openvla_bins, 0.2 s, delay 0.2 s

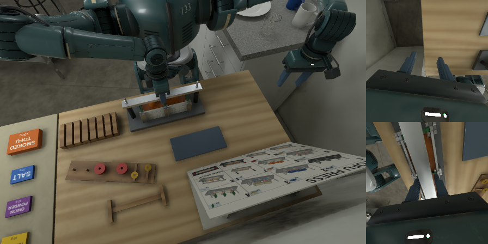R -79 -99 668, -1 45 89, 27 86 -43, 36. L 368 -137 613, 2 45 89, -100 2 1, 54. Base. Camera 669, -1 -45 -89

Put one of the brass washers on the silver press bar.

128 126 123 128 128 128 92 128 128 128 128 128 128 124 128 128 128
